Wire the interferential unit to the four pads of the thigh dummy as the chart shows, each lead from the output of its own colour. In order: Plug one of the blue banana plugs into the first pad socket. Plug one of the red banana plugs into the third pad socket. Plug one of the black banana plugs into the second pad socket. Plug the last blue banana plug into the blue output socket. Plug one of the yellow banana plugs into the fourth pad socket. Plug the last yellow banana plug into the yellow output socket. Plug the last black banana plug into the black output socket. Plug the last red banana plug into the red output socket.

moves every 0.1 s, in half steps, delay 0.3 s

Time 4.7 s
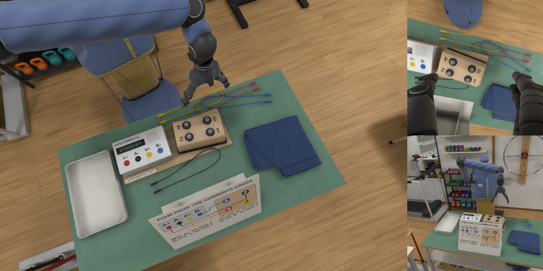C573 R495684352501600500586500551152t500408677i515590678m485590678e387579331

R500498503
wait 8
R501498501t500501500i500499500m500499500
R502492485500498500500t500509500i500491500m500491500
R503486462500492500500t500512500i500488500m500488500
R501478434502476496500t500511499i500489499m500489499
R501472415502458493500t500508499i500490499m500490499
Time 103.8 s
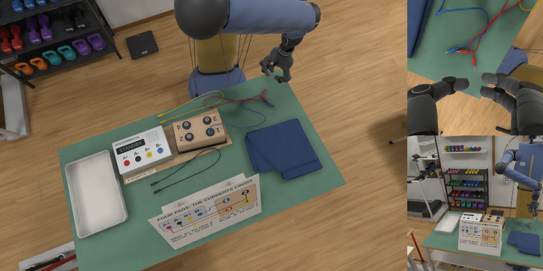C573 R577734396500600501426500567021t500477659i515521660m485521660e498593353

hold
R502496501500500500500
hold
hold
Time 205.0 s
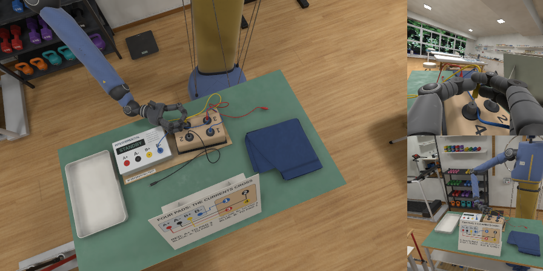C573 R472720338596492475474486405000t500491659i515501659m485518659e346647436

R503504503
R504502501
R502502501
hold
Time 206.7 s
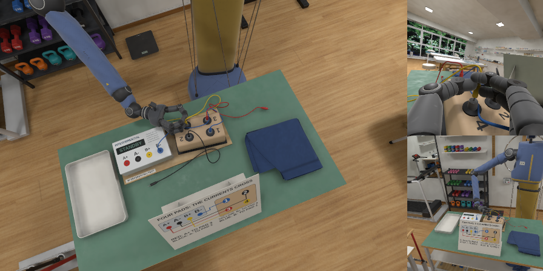C573 R472723338596491475474485405000t500493658i515501659m485518660e347650436

R500518504t500515489e509512495
R499520504e508514497
R499518504t500516488
R500518504
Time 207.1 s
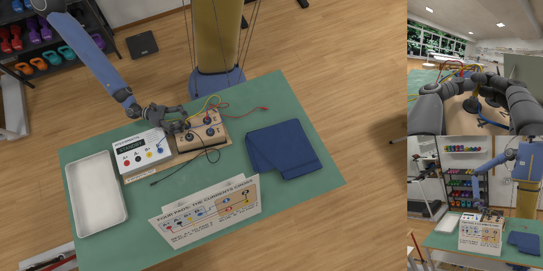C573 R472725338596490475474484405000t500493659i515501658m485518660e348651435

R500520504m500484492
R502496501500500500500
R502494501502500501500
hold
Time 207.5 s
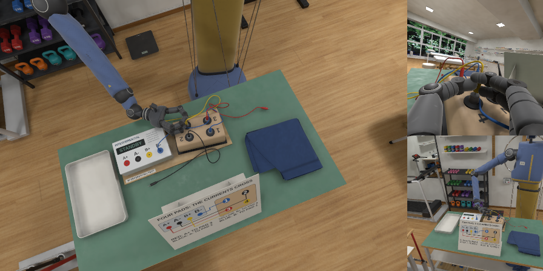C573 R472726338596490475474484405000t500493659i515500658m485518661e349652435

hold
hold
hold
R501498503
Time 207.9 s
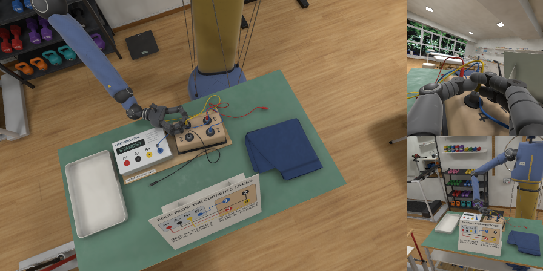C573 R472726338596490475474485405000t500492659i515500658m485518661e349652435

R501500503
hold
hold
R501496503500500500500
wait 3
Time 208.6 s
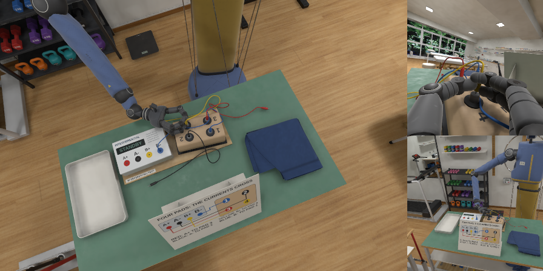C573 R471726338596490475474484405000t500493659i515500658m485518661e349652435

Rt500515489i500491495m500485492
Rt500506494i500500498m500490495
Rt500492500i500512501m500498498
Rt500486500i500515501m500502499
R503498503i500514502m500503499
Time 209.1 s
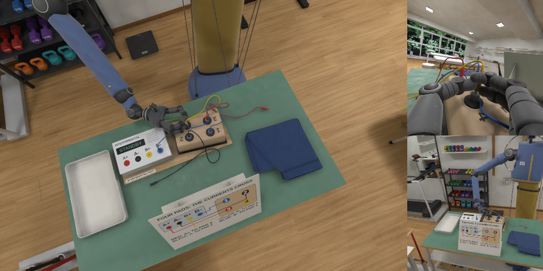C573 R471726338596490475474484405000t500492659i515501658m485518661e349652435

Ri500516503
R504498501i500514503
Ri500512503
Ri500509503
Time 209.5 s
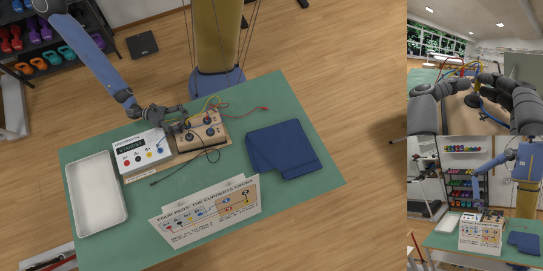C573 R471726338596490475474484405015t500479659i515515658m485520660e348652436

Ri500499501
R502496501502500501500i500495500
R500492500507500503500
R501488498515500506500
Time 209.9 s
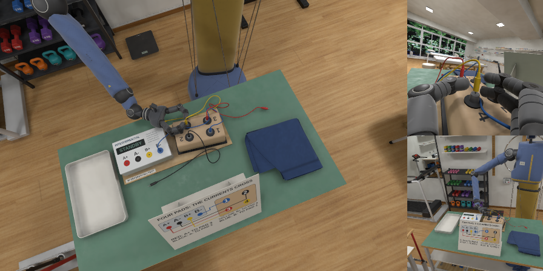C573 R472726338596490475474485405022t500478659i515526661m485521660e349652435

R500482496519500507500
R500480496519498507500
R501482496517498507500
R501486498513498505500
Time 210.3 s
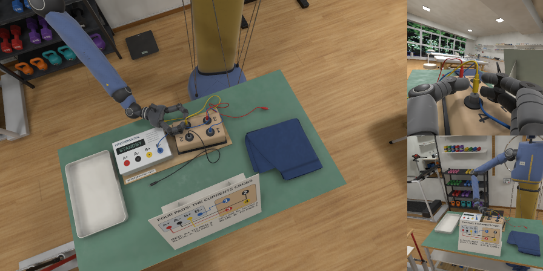C573 R471725337596495474474493404020t500478659i515521660m485521660e346648436

hold
hold
R501498503
hold
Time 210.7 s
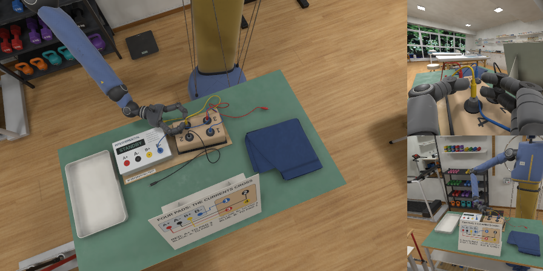C573 R471722336597501475475501403020t500478659i515521660m485521660e344644435

hold
Rt500502500i500497500m500498500
Rt500504500i500494500m500495500
R502496501t500504500
Rt500504500i500494500m500495500
Rt500504500i500494500m500495500
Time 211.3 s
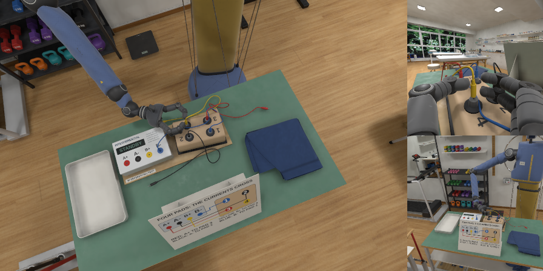C573 R471722336597501475475501403016t500480659i515518661m485519660e344644435

R503496503i500494500m500495500
Rt500504500i500494500m500495500
Rt500500499i500494500m500499500
Rt500499499i500494499
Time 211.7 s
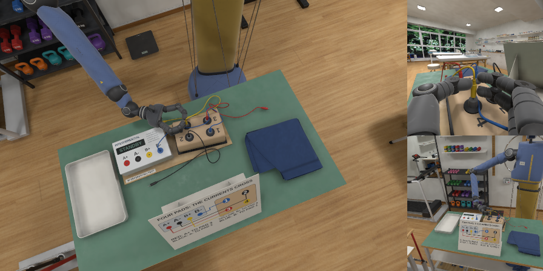C573 R471722336597501475475501403004t500485659i515510661m485512660e344644435

Rt500503498i500498499m500497499
Rt500510495i500495496m500492496
Rt500516491i500491493m500488493
Rt500519488i500488491m500485491
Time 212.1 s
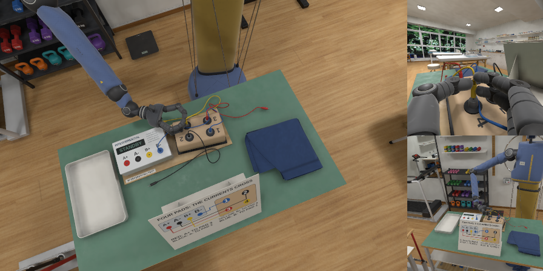C573 R471722336597501475475501403002t500484659i515505660m485512660e344644435

Ri500488493
Rm500484492
Rt500518488
Rm500484492
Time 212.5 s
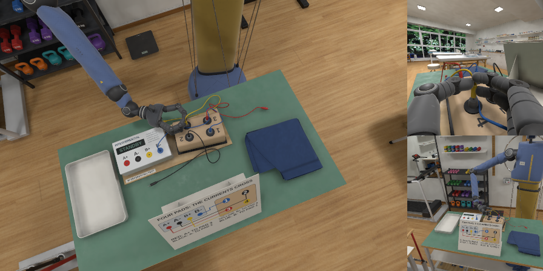C573 R471722336597501475475501403000t500487659i515503658m485511660e344644435

hold
hold
Rt500518487i500489493m500483491
hold
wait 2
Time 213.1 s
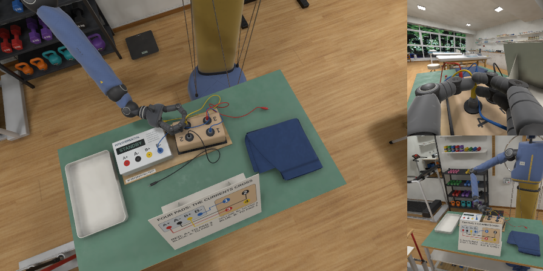C573 R471722336597501475475501403000t500487660i515502658m485511661e344644435

hold
R501498503
R501504503
R503508503
R503512503
R503514503
R500518504
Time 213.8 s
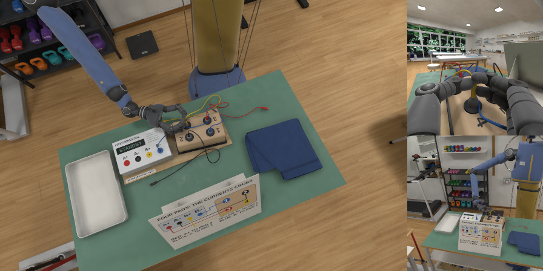C573 R471723336597501475475501403000t500488660i515499657m485512661e345644435

R500522504
R503522503
R501522503
R501498503
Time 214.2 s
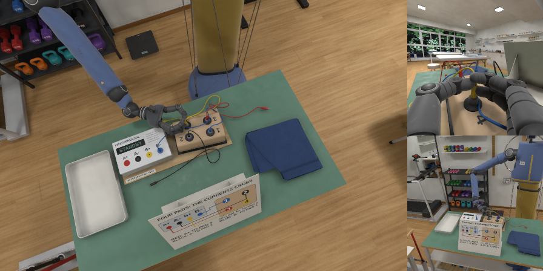C573 R471724336597500475475500403000t500488660i515499657m485511661e345645435

hold
hold
hold
hold
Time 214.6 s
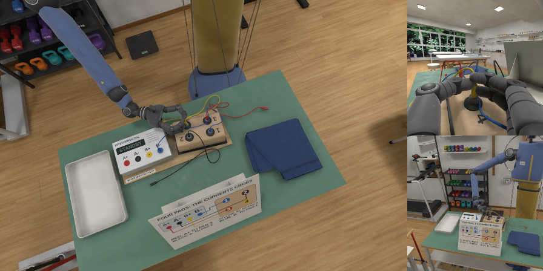C573 R471724336597501475475501403000t500488660i515499657m485511661e345645435

hold
R503502503
R503504503
hold
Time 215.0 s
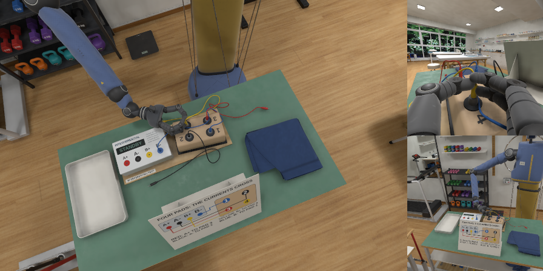C573 R471724336597501475475501403000t500488660i515499657m485512661e345645435

hold
R503500503
R503496503
R503494503
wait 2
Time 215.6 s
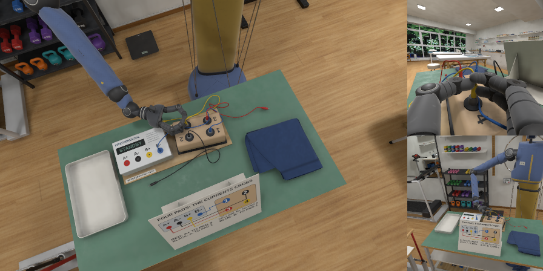C573 R471724336597501475475501403000t500488660i515499657m485512661e345645435

hold
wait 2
R503494503
hold
hold
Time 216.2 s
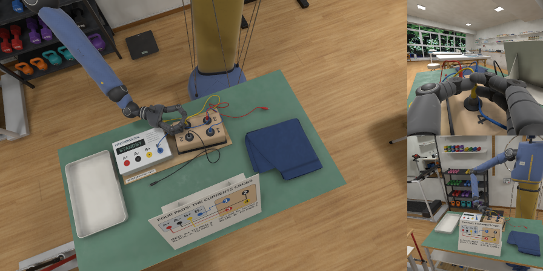C573 R471724336597501475475501403000t500488660i515499657m485512661e345645435

Rt500516489i500495497m500485492
Rt500506494i500505500m500494495
Rt500494498i500513502m500505499
Rt500489499i500520503m500509499
Rt500489500i500521504m500510501
Rt500494501i500512502m500506501
hold
Ri500500499
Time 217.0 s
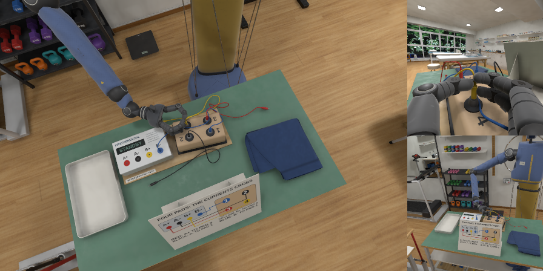C573 R471723336597501475475501403012t500481658i515514659m485518659e345645436

Rt500501500i500499500
hold
hold
hold
hold
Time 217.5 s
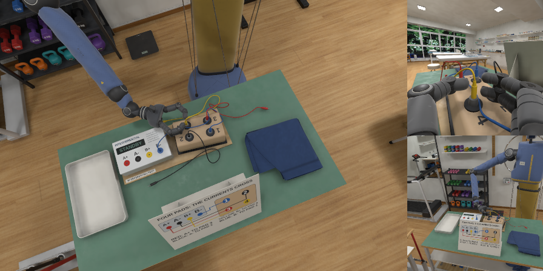C573 R471724336597501475475501403021t500478659i515521660m485521660e345645436

R502498501
hold
R501498503
R501498503
hold
R501496503
R494492504
R482486508
R461476513
R442472516499500502500
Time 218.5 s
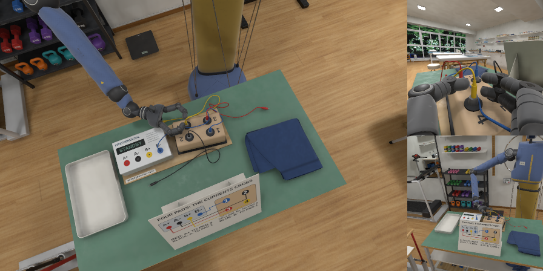C573 R470723337597501475475501403021t500478659i515521660m485521660e345645436

R426478518496500505500
R425488520489500513500
R445494515473496530500
R467494508460492547500
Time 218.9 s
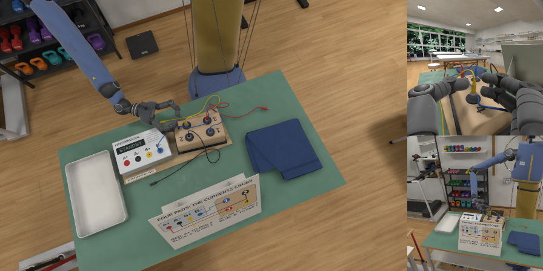C573 R459719339597502475475500403021t500478659i515521660m485521660e339637442

R481496505457488554500
R484498507459484555500
R486498508462480554500
R487498506462478554500
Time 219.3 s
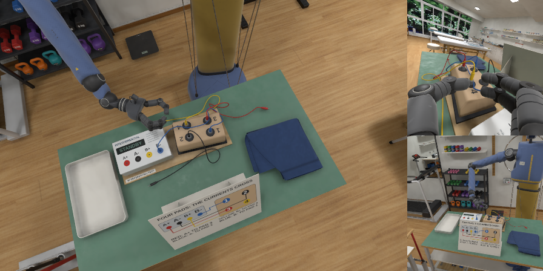C573 R449719341593528476486465407021t500478659i515521660m485521660e333623444

R487500506464474553500
R490500505467470551500
R490500505469466552500
R490502505471464551500
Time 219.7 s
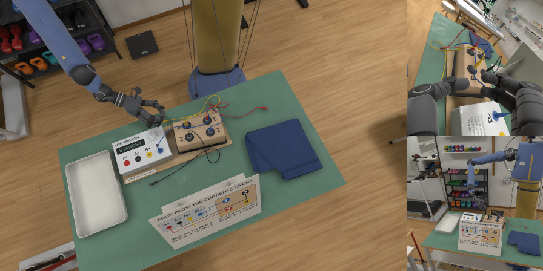C573 R445721342581555479519441421021t500478659i515521660m485521660e331613444

R492504503474460550500
R494506504478458550500
R495506502481456548500
R495508502483454549500
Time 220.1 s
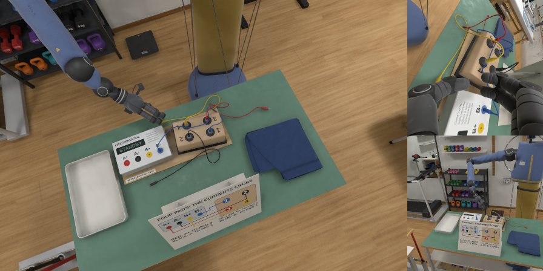C573 R442723343565574483554440441021t500478659i515521660m485521660e332609439

R497510503485452548500m500499500
R497510503491450546500
R499512502495448545500e547500413
R499514502497448546500e556500406
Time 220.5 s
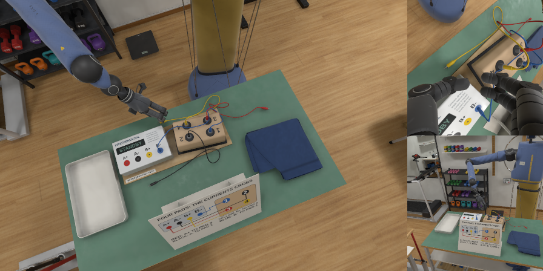C573 R440726344537592490590462477020t500478659i515521660m485521660e337609428

R497520503500446545500e563504405
R494528504505448541500e566506408
R494534504506466528500e553504431
R494532504503486514500e526502467
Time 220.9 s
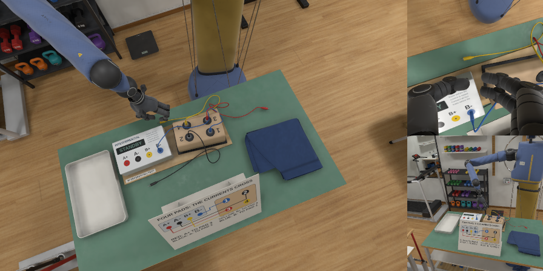C573 R437729344512599497599488511020t500478659i515521660m485521660e347609410

R495520507
hold
hold
hold
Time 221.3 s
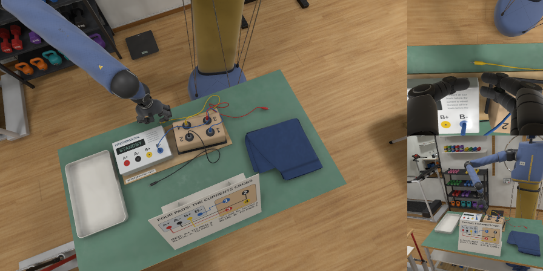C573 R435736345500600500596500527020t500478659i515521660m485521660e353610402

hold
R504498501
hold
hold
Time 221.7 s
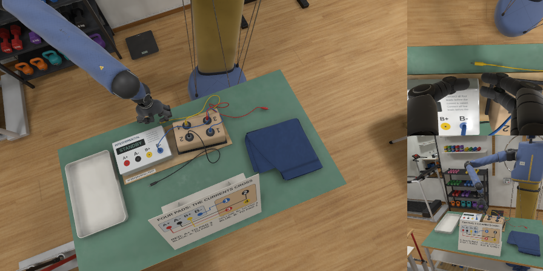C573 R435736345500600500596500526020t500478659i515521660m485521660e354610401

R496508509
R493522519
R487540527500502500500
R484554530498504499500
R489556523
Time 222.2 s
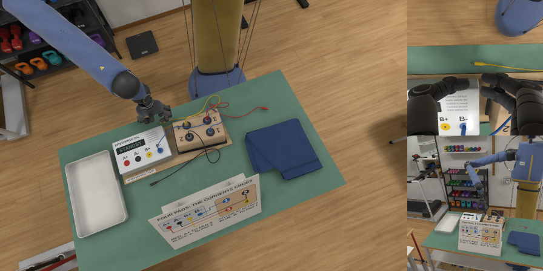C573 R435738346500600500596500526020t500478659i515521660m485521660e353611402

R497550514
R502544505
R501542503500502500500
R502530501
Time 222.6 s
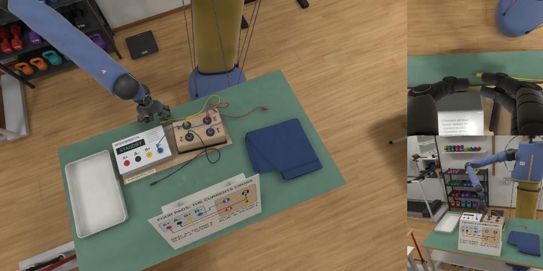C573 R432749350500600500597500525020t500478659i515521660m485521660e352616405

R501520503e503504497
R501508503e501498498
Re500500500
hold
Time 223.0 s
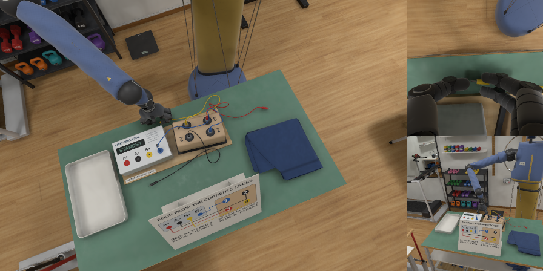C573 R432757351500600500597500524020t500478659i515521660m485521660e354619404

hold
hold
hold
hold
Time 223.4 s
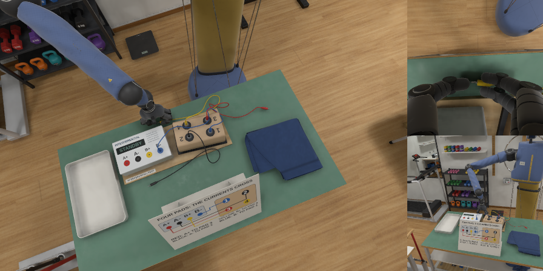C573 R432758351500600500597500524020t500478659i515521660m485521660e354619404

R503500503
R503506503
R501508503
R502508501
R502506501
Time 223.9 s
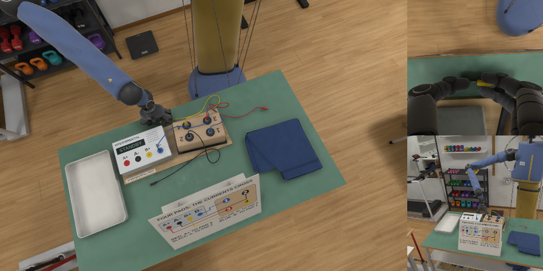C573 R432759351500600500597500524020t500478659i515521660m485521660e354620404

R501496503m500501500
R501496503
hold
Ri500501500
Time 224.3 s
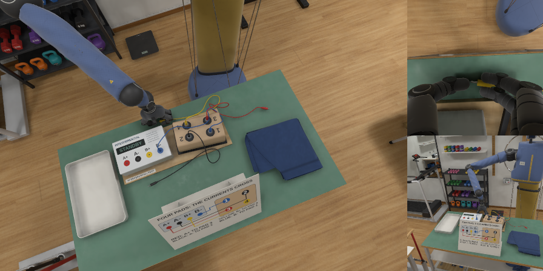C573 R432760351500600500597500524020t500478659i515521660m485520660e354620404

hold
hold
hold
R500496511
